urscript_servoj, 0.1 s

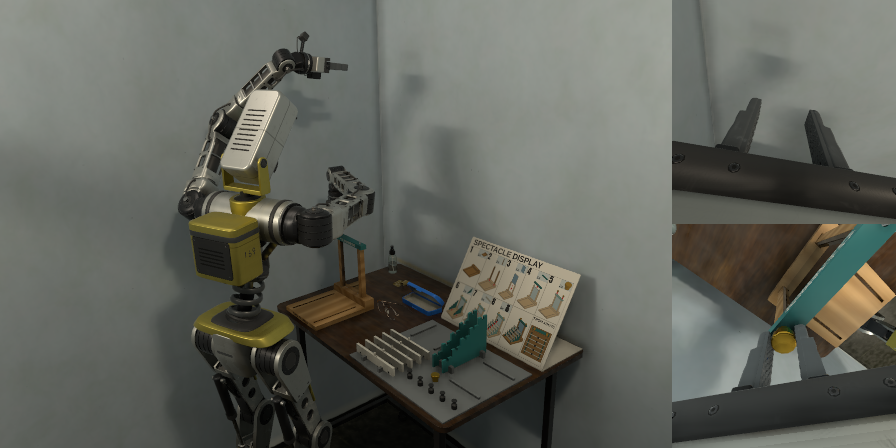R joints 87 -3 -83 49 83 -93 114, 540 27 268, 0 0 -100, -88 -47 0, 24. L joints 136 12 -74 60 -105 64 37, 539 -8 848, 90 -39 -17, -39 -92 0, 48. Torso joints 454. Base. Camera -1162 -1115 1018, 78 53 -33, 54 -84 -6
servoj([1.5137, -0.0556, -1.4524, 0.8541, 1.4437, -1.6275, 1.9853]) # right
rq_move(199) # right
servoj([2.3651, 0.2075, -1.2945, 1.0455, -1.8328, 1.1222, 0.6392]) # left
rq_move(143) # left
set_torso([0.454])
set_base([0.000, 0.000, 0.0000])

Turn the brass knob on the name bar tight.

servoj([1.5052, -0.0478, -1.4364, 0.8686, 1.4242, -1.6292, 2.2253]) # right
rq_move(254) # right
servoj([2.3652, 0.2075, -1.2947, 1.0464, -1.8332, 1.1222, 0.6393]) # left
set_base([0.000, 0.000, -0.0002])
